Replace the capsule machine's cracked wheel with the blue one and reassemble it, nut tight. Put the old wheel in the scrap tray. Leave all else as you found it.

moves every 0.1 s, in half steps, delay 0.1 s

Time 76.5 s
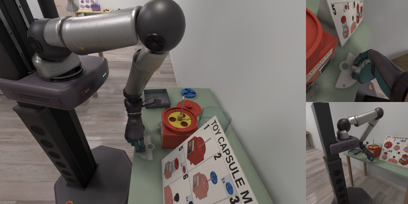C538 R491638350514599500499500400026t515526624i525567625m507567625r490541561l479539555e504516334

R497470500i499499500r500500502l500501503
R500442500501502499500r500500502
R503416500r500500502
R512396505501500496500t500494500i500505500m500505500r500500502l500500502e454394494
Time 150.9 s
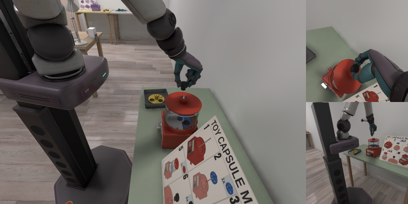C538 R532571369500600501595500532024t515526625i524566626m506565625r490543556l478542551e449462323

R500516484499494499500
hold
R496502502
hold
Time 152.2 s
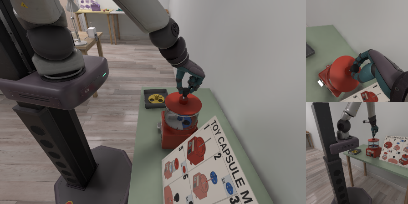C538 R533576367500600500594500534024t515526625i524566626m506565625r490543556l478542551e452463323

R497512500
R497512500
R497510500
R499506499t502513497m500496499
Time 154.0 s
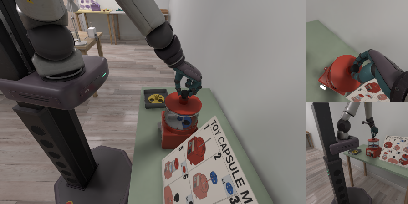C538 R533578367499600500600501503022t515527624i524565625m506564625r490543556l478542551e456461329

R500500500500590500500
R500498500500618500500
R500498500500630500500e584522553
R500498500499634499500
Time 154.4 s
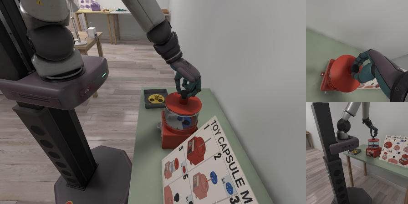C538 R533578367500600501586501449022t514526624i524564625m506564625r490543556l478542551e466463336

R500498500497634500500
R500498500497634500500
R500498500499634501500t506527491i498488496m500491497
R500498500500634500500
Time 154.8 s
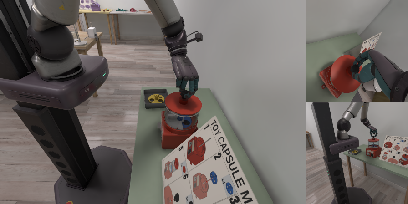C538 R532578367500600500521500402022t513526624i524564625m506564625r490543556l478542551e481470344

R500500500500634500500
R501500499500634500500
R501500499500634500500t508527491m500490496e541556483
R501500499500636500500
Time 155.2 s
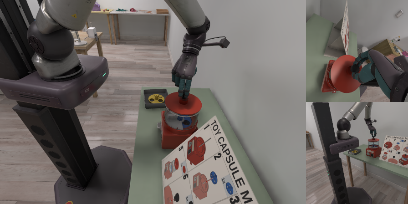C538 R532578367500600500442500419022t513527624i524564625m506565625r490543556l478542551e490479345

R501500499500636500500
R501500496501636499500i497485495e503528452
R501500496501634499500e489536418
R501500496501634499500e474550381
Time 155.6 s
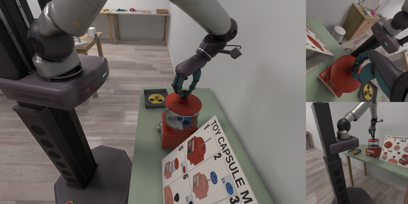C538 R532578368500600499401500489022t515527624i524565625m506565625r490543556l478542551e491485337

R501500496503634500500e456560360
R500500494503636500500e436562352
R500500494501636499500e416562356
R498500496501636499500e403564366
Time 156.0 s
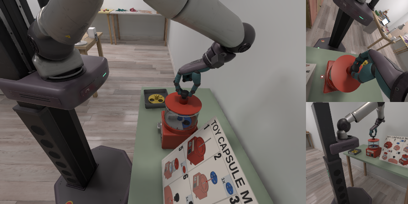C538 R533578368499600499424500565022t516527624i524565625m506565625r490543556l478542551e482496312

R498500496501636499500e391560379
R498500496501636499500e388546401
R498500496501636499500e391494439
R499500499501630496500t504525491
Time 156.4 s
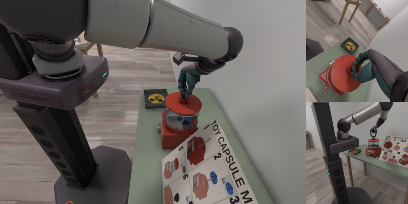C538 R533578367499600499498501600022t516527624i524566625m506565625r490543556l478542551e463502294

R499500499501622496500
R497500500500604497500t502517495i498490497m500493497
R499500499501568499500t500504499i500498499m500499499
Rt500499500i500502500m500502500
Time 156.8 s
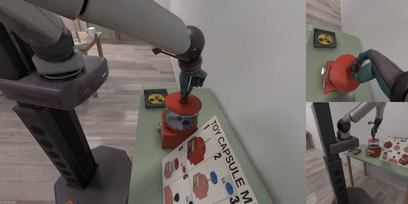C538 R533578367499600499564501577023t517527624i524566625m506564625r490543556l478542551e454481303

Rt500497500i500504500m500504500
R499498499t501494499i500507500m500507500r500500501l500500501
Rt500492500i500510500m500510500r500500503l500498504
Rt499494500i500506500m500507500r500499504l500499503
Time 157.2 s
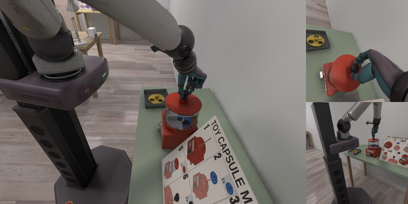C538 R533578367499600500570500572033t517522624i524571625m506570625r490543556l478542551e453479304

Rt499498500i500502500r500498507l501498505
R497500500500490500500t499500500r500499504l501500503
R497500500500454500500r500501504l500500503
R499500499500418500500r500500502l500500502
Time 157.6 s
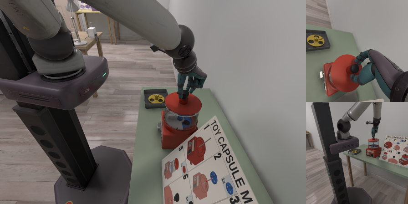C538 R533578367500600500567501575042t516518624i524575625m506575625r490541563l478540556e454484301

R499498499500390500500r500500502
R500498500500376500500l501500501
R497498503501370501500r500499501l501500501
R497498503501366501500r500499501
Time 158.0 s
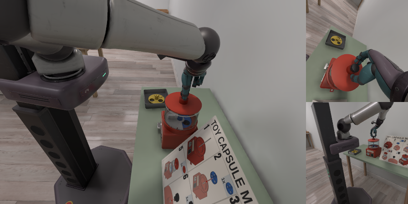C538 R533578367500600499505501600042t515518624i524575625m506575625r490541565l478540558e465508293

R497498503501366501500
R499498501500366500500r500500501l500499501
R499500501499366501500
R497498503499366501500
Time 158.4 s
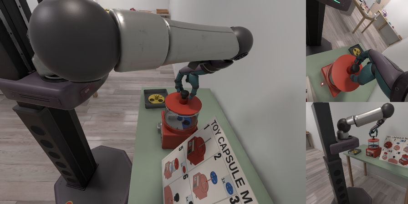C538 R533578367501600501430500571042t515518624i524575625m506575625r490540566l478539559e483515304

R497498503497366500500e574472592
R497498503497366500500e554424602
R499496501497366500500e536388610
R499496501497366500500e517372614
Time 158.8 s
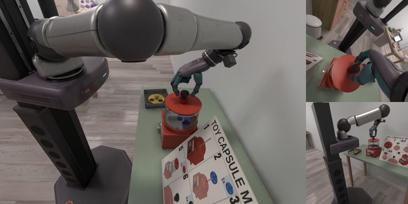C538 R533578367500600501400500496042t515518624i524575625m506575625r490540566l478539560e494505321

R499496499499366499500e496378604
R497496497500366500500
R497496497500368500500
R499498499500368500500
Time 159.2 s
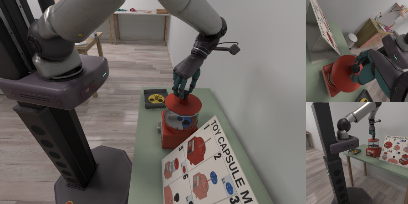C538 R533578367500600500436500423042t515518624i524575625m506575625r490540566l478539560e492488334

R499498499500368500500
R499498499499366501500
R497498500500366500500
R497498500500368500500
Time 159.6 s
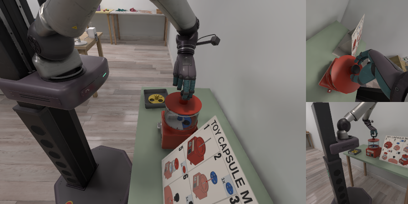C538 R533578367500600500514500401042t515518624i524575625m506575625r490540566l478539560e483480330

R496498499500368500500
R496498499500368500500e407480421
R496498499501366499500
R497498500501368499500
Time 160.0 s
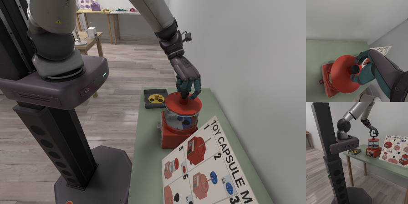C538 R533578367499600499582501443042t515518624i524575625m506575625r490540566l478539560e468476317

R499498499501386499500e415510427
R499498499501410499500e438502458
R500498497503428500500e457480494
R499498499503436500500e470462524
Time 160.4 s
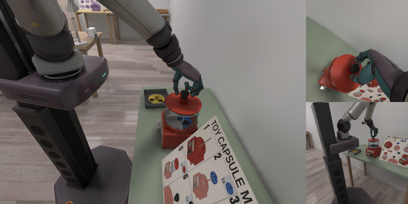C538 R532578367499600499600501508042t515518624i524575625m506575625r490540566l478539560e456475310

R501496499503452500500e482468527
R501496499503474497500
hold
Rt500502500i500498500m500498500
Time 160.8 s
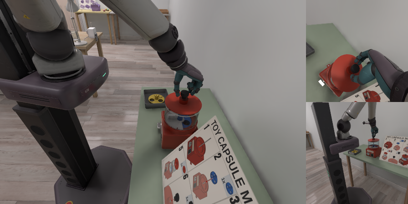C538 R533578367500600500594500534042t515518624i524575625m506575625r490540566l478539560e453471313

Rt500505500i500496500m500496500
Ri500496500
Rt500504500i500496500m500496500
Rt500504500i500496500m500496500
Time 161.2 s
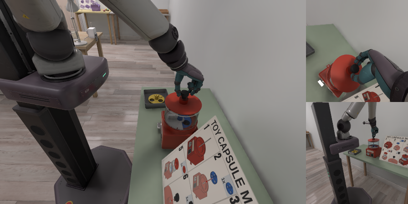C538 R533578367500600500594500534034t515522624i524571625m506572625r490540566l478539560e453471313

Ri500496500m500496500
Rt499504500i500496500m500496500
Rt499499500i500496500m500496500
Ri500498500m500496500
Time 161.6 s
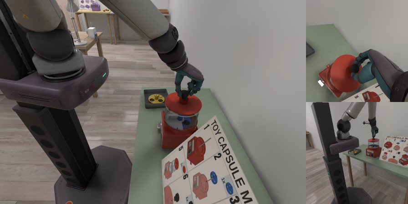C538 R533578367500600500594500534027t515525625i524567625m506567625r490540566l478539560e453471313

Ri500501500m500496500
Rt500504500i500499500m499500500
Rt501513497i499494498m500496498r500500498l501501499
Rt501519495i499491498m500493497r500500497l501501497
Rt501516496
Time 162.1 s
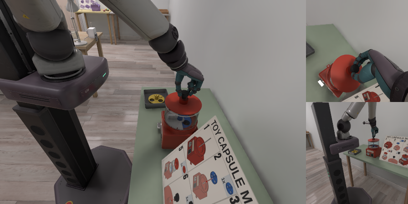C538 R533578367500600500594500534024t515526624i524566625m506565625r490540564l479540558e453471313

Rt501517496i499491498m500492497r500500497
Rt501517495r500500497l501500498
Rt501518495i498491497l501500498
Rm499492497r500500497l500500498
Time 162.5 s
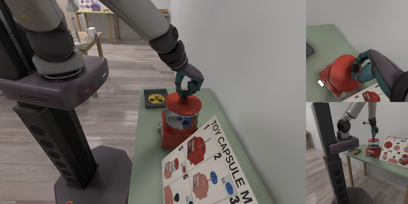C538 R533578367500600500594500534023t515526624i524566625m506564625r490540561l479540555e453471313

Rt501519495i498490497l500500498
Rt502519494r500501497l500500498
R499498501499506501500t502520494m500491497l500501498e504500501
R497500500499526501500r500501498l500501498e509496508
R499500501500546500500t502521494i498489497r500501498
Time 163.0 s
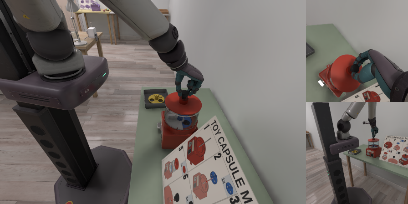C538 R533578367499600500596501529023t515527624i524566625m506564625r490541558l478541552e454471313

R499498501500558500500t502521493m500491496l500501499
R500498500499564499500t503524492i498488496m499489495r500501499l500501499e528498520
R500498500499584499500r500501499
R500498500499608499500
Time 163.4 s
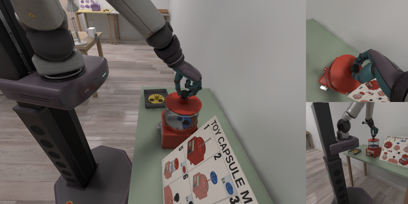C538 R533578367499600500599501489023t514526624i524565625m506564624r490542556l478542551e459470317

R500498500499626499500m500490496e589506568
R500498500499634499500
R500498500499634499500
R500498500499634501500
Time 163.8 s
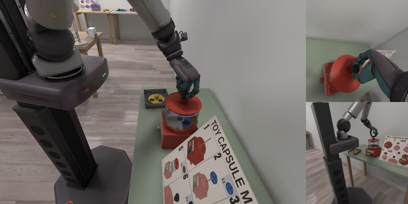C538 R533578367500600501562500421023t512526624i523564625m506564624r490542556l478542551e474472329

R500498500499634501500t507525491i499490497r499501500e581544553
R500498500499634501500
R500498500499634501500
R500498500499634501500
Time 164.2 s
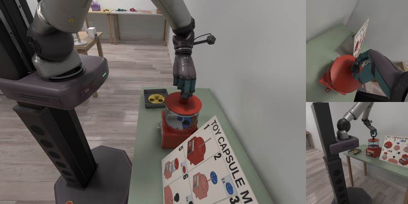C538 R532578367500600500484500401022t512527624i524564625m506564624r490543556l478542551e487479338

R500498500500636500500
R501498499500636500500
R501498499500634500500t508524493i498488497e518540476
R501498499501634501500e506538457
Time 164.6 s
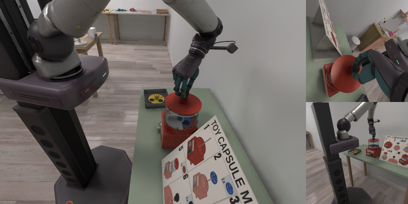C538 R532578367500600499416500446022t513527623i524565625m506565625r490543556l478542551e493487338

R501498496503634500500
R501500496501636499500e477520432
R500500494501636499500e463534403
R500500494501636499500e446552374
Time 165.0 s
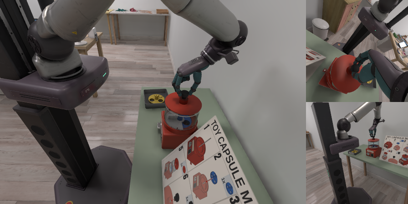C538 R533578368500600499403500526022t515528624i524566626m506565625r490543556l478542551e490491326

R500500494501636499500t505523492i497486495e428568358
R498500496501636499500e412572361
R498500496501636499500e397572372
R498500496503634497500e387552392
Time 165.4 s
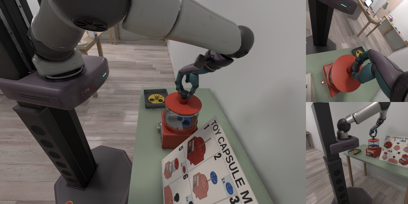C538 R533578367499600498454501589023t515527624i523566625m506565624r490543556l478542551e476503303

R498498496503634497500e388502427
R499498499503634497500
R499498499501630499500
R497500500500624497500t503522493i498487496m500490496
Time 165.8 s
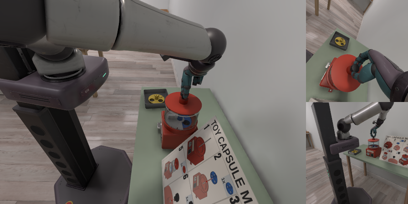C538 R533578367499600499534501594023t516527624i523566625m506564624r490543556l478542551e458496295

R497500500500594497500t501511497i499494498m500495498
R499498499501554496500t499500500i500501500m500501500
R499498499t500498500i500503500m500503500
Rt501496500i500505500m500505500
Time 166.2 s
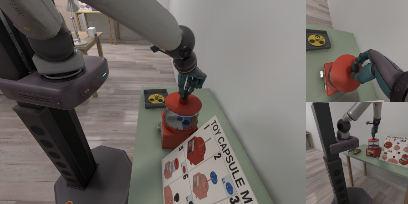C538 R533578367500600500569500572026t515525624i523567625m506566625r490543556l478542551e454479305

Rt501492500i500509500m500509500r500498502l500499502
R497500500500500500500i500507500r500499503l500499503
Rt500496500i500503500r500498507l501498506
Rm501502501l501499504
